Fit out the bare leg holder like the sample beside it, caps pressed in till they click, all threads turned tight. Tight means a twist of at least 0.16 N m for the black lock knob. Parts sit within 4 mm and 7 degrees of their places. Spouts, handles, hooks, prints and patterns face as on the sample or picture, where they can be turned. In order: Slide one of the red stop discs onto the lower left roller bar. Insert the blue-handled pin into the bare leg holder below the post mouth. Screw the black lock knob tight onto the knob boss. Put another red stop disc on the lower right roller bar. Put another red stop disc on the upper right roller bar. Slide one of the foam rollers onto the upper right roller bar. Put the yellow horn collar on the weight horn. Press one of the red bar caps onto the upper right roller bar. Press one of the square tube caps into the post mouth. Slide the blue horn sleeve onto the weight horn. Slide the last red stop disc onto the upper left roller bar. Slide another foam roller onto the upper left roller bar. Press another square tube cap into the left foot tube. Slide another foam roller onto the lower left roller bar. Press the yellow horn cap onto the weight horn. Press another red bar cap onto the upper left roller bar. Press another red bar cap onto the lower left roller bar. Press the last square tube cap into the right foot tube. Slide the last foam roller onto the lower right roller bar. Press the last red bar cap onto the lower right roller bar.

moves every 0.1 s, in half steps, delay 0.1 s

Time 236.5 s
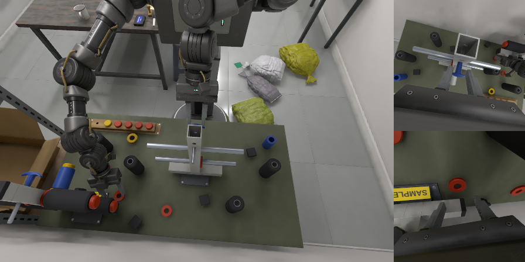C563 R414703280510586450598499518066e392621372 L501619321497587451400500506032e557532360

hold
hold
hold
R500512500502500501500
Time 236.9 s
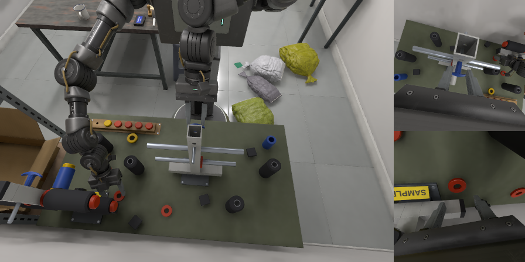C563 R414703280510586450598500519066e394621371 L500619321497587451400500506032e557532360

R500526500
R501542503
R501548503
R501544503
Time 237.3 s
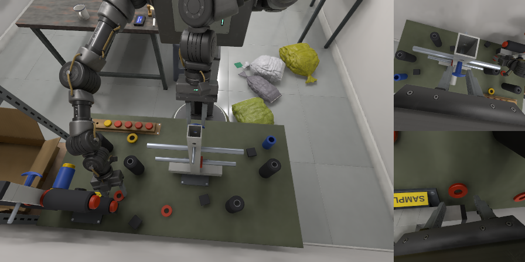C563 R414709280510587451598500519066e396623370 L501619321497587451400500506032e557532360

R500530500
hold
R500504500
R499500502
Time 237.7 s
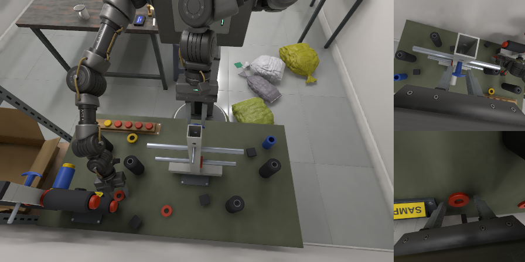C563 R414715280510587451598500519066e401627369 L501619321497587451400500506032e557532360

hold
hold
R500500500500500500460
R500500500500500500460
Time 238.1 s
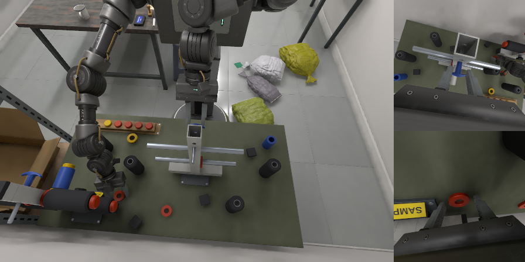C563 R414715280510587451598500519066e400627369 L501619321497587451400500506032e557532360

R502500501500500500460
R502498501500500500460
R500498500500500500490
R498500499500500500490
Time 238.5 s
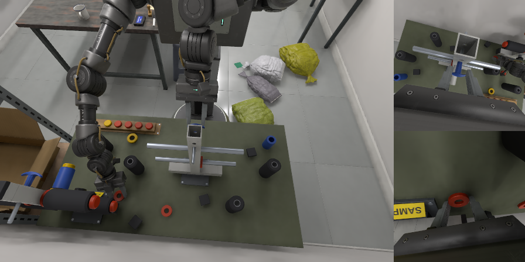C563 R414715280510587451598500519046e400627370 L501619321497587451400500506032e557532360

R500494500500500500490
R502484501
R506464502500502496500
R511446505499506487500
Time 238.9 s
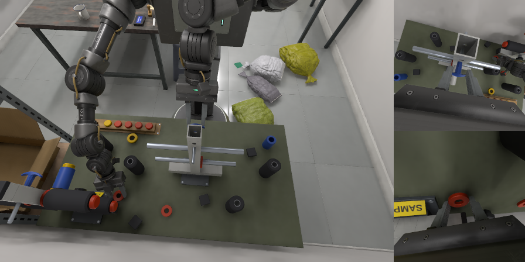C563 R414713280510587451598500519046e399626370 L501619321497587451400500506032e557532360

R520434508497512475500
R532426513497518464500
R542422515499522454500
R549422513501524449500e459494533
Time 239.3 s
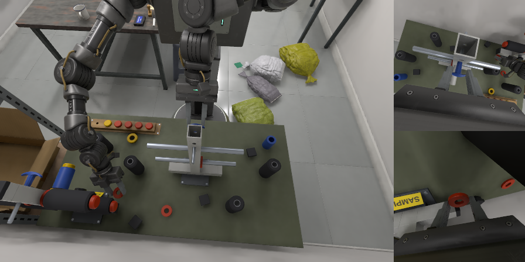C563 R419699282521583448598481509046e390624374 L501619321497587451400500506032e557532360

R554422511503524445500e466498530
R556426510504522443500e474506526
R560428511506520442500
R562432512510520444500
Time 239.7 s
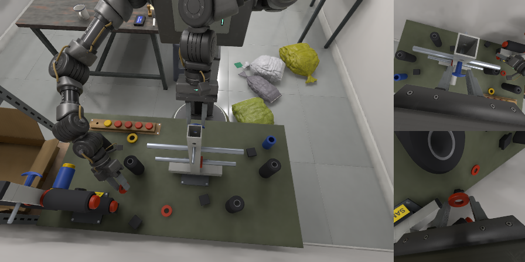C563 R430684284542572445584446493046e383623380 L501619321497587451400500506032e557532360

R566438518512518444500
R567448525514516445500
R565462537516512444500
R562478549519510443500
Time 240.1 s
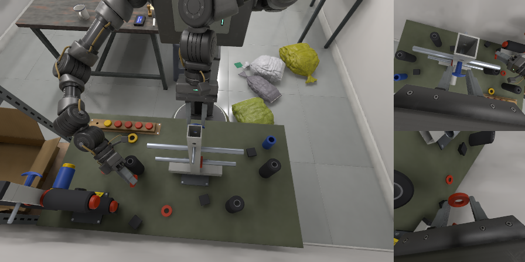C563 R443672289560558445556420477046e381628385 L501619321497587451400500506032e557532360

R551496560521510444500
R541514569523508444500e494556562
R530524570521506448500e496554563
R520528567520502452500e499548560
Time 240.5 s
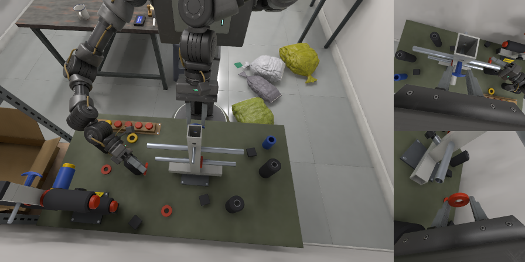C563 R453672301576540448520410461046e380638395 L501619321497587451400500506032e557532360

R511526552518502460500
R507520537514500471500
R504512521509500484500
hold
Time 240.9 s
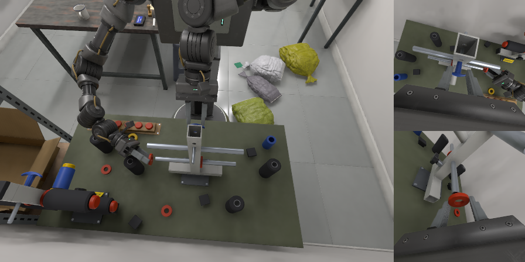C563 R455676311583526451498413451046e380646405 L501619321497587451400500506032e557532360

hold
hold
R504500502
R508500501
R514500502
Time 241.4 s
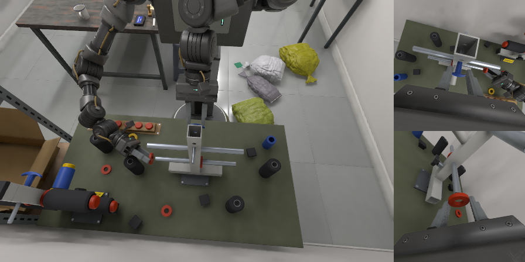C563 R455677311583525451497414450046e381647406 L501619321497587451400500506032e557532360

R522500500
R538500498
R552500495
R549500496
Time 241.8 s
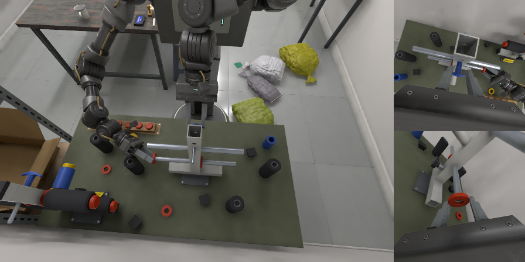C563 R459677311583525451497414450046e383649405 L501619321497587451400500506032e557532360

R536500497
hold
R504498500
hold
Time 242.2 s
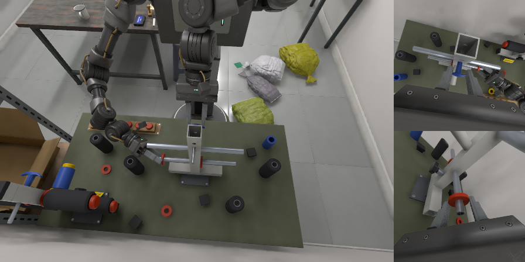C563 R467677311583525451497413450046e387651403 L501619321497587451400500506032e557532360

hold
hold
R500500500498500499514 L516490504500496506500
L533478509498492514500
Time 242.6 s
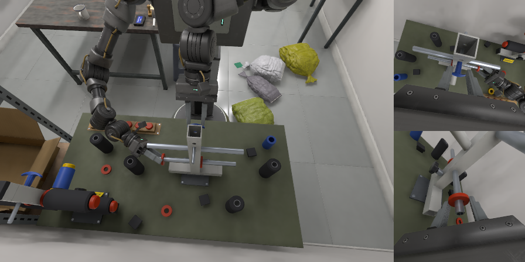C563 R467677311583525451497413450046e387651403 L501619321497587451400500506032e557532360

L566464518500486526500
L593462521501482535500
R504500502 L620470514502478542500
R504500502 L628484502505476545500e700532523
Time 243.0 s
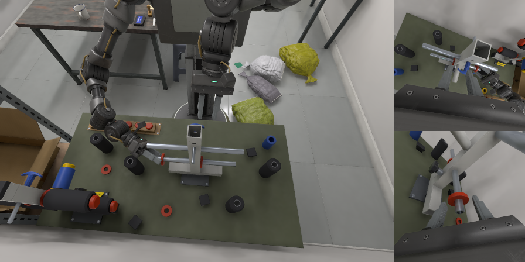C563 R466677310584524451496413451060e387651403 L512613324487586450401484498032e577529360

R496498505 L625498475507476546500e703560531
R485496509 L612504448507478546500e684584536
R470492516 L591506425509478542500
R461488523 L570502412509480541500
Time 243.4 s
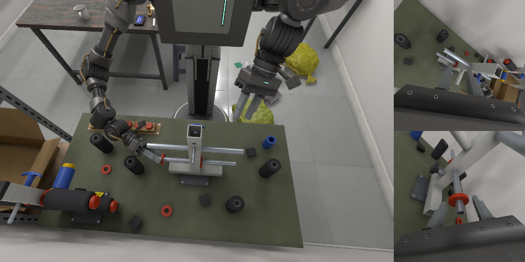C563 R466676312583525451497413451060e386651404 L536611320468580449413454481032e616540366

R455488527 L547500422509486532500
R455488527501500498500 L528498442504490521500
R466490521 L509498471
R477492514
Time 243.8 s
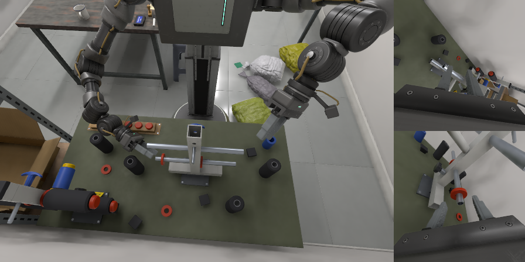C563 R458674316583525451496413450060e379649410 L548612305456574450428437469032e632554370

R491496507 L498498499500500500500
L500500500
hold
R500500500
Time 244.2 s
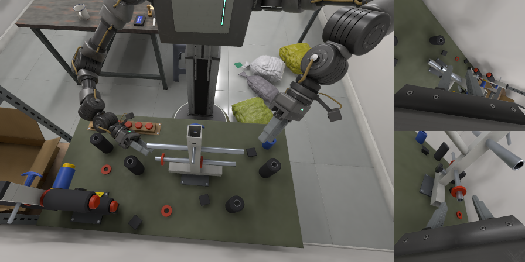C563 R455673318584524451496413450060e377647412 L548611304456574449429436469032e632554370

hold
hold
hold
L499498502
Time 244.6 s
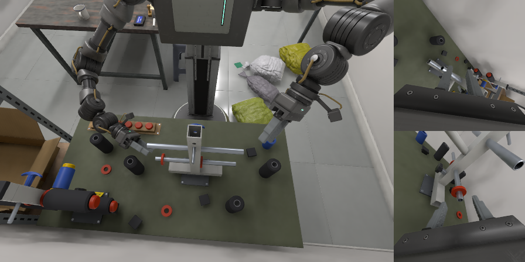C563 R455673318584524451496413450060e377647412 L548612304456574449429436469032e632554370

hold
L497500501
hold
hold
hold
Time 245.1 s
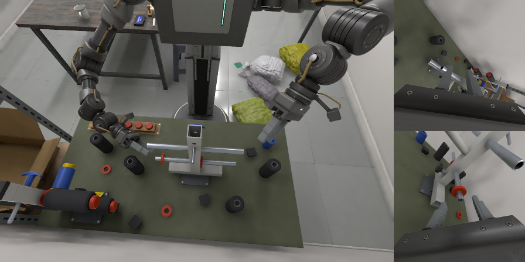C563 R454673318584524451496413450060e377647412 L548612304456574449429437469032e632554370

R487494512494500500500
R471488529486498498500e473486534
R444480557474496496500
R427472578465496495500
R420470595460496492500
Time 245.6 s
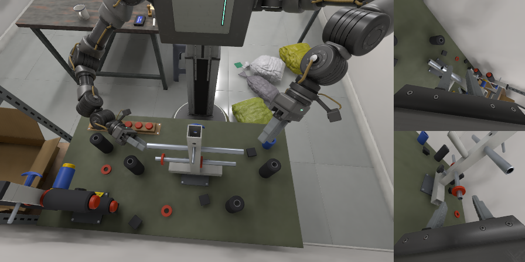C563 R449671323584519450496409458060e372645419 L548612304456574449429436469032e632554370

R427470595460498492500
R442476578466498493500
R462484551476500495500
R483492526488500497500 L503500499
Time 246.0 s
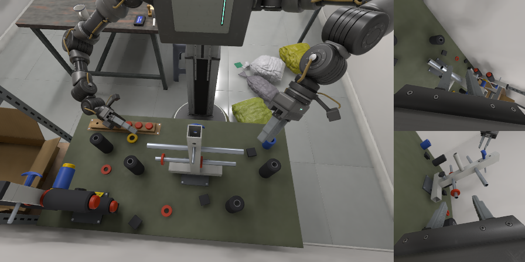C563 R434665341586502448492402483060e364639438 L547611304456574449429436469032e632554370

hold
hold
hold
B500500504
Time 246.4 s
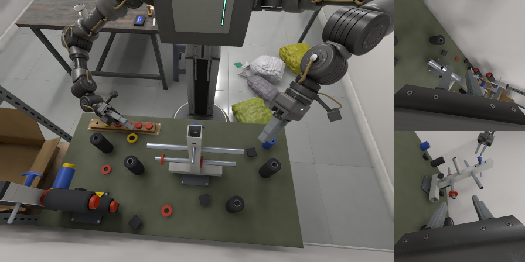C563 R432664344586498448491401488060e363638442 L548612304456574449429437469032e632554370

B500500517
L502500501 B500500536
B500500553
R507498499 L508500501 B500500563
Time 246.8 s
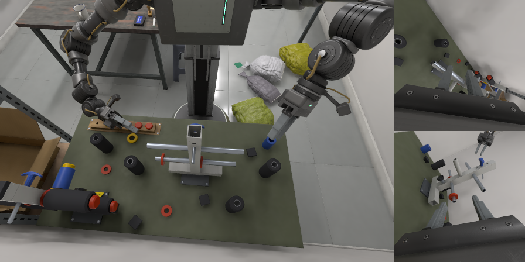C563 R439665340589498454491401487060e364638435 L557611307460574447431437464032e636554376

R507498499500498500500 B500500566
B500500563
B500500553
B500500536
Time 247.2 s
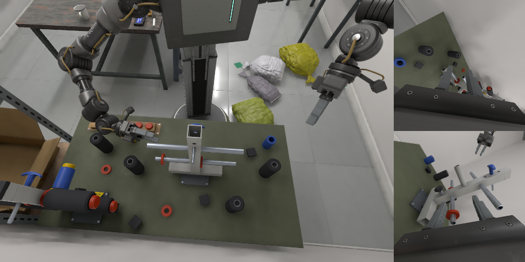C563 R463664329596498472494401486060e371639408 L586612319470574440439436452032e649554401

R496500500 B500500518
R496500500 L496500498
R496502500500502500500 L494500498
hold
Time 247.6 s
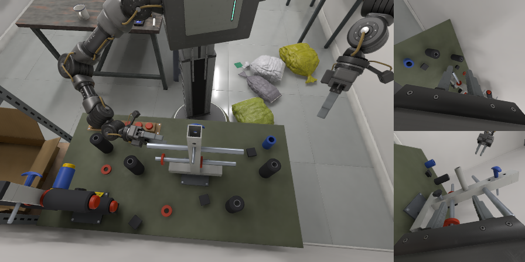C563 R469664327597498477495401486060e375638399 L592611323473574439442436449032e653554411

hold
R500498500
hold
hold
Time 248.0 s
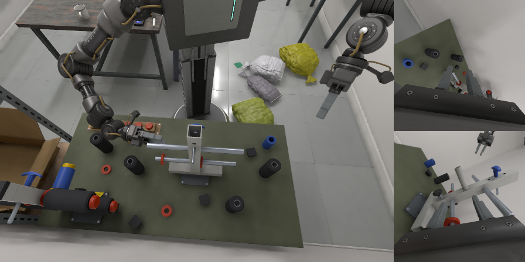C563 R469664327597498476495401486060e374638399 L591611323473574439442436449032e652554410

hold
R485500500496502505506
R466502499490502513500
R437502496481504525500
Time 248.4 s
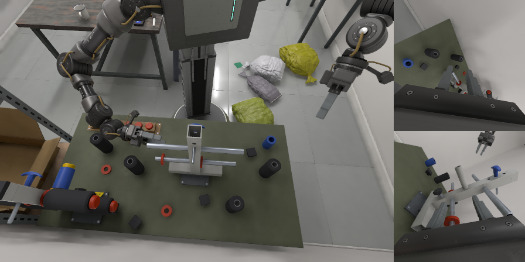C563 R467665327597500475496401487064e374638400 L591612323473574439442437449032e652554410

R416502490475506535500
R404500470469506544500
R413498449467502549500
R444498421468500552500
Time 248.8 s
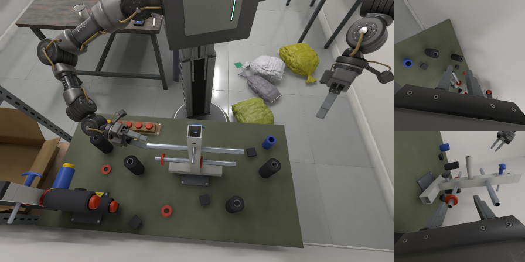C563 R450665323594519470522403505066e365623400 L591611323473574439442436449032e652554410

R479502403467498554500
R516512392469496554500
R539524393472494553500
R555536397474490554500
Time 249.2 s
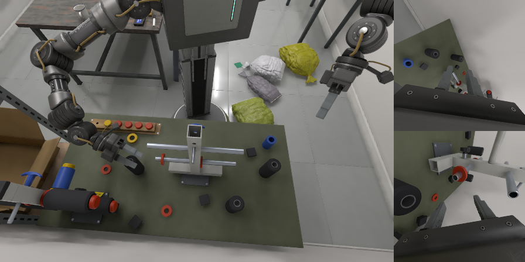C563 R448666303582545465554421527066e368618389 L591611323473574439442437449032e652554410

R560548401475486557500
R560562406477484557500
R557572413479484556500
R551584422482480555500
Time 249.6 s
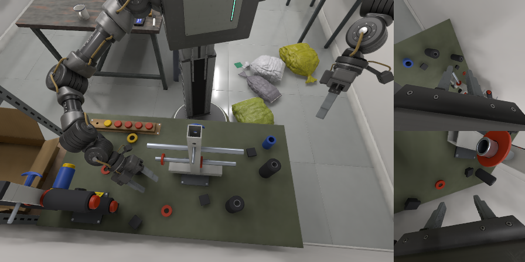C563 R459677284565567463575452545066e385624367 L591611323473574439442437449032e652554410

R543592427484478556500
R534594436485478552500
R526586446488482547500
R517566464493486534500
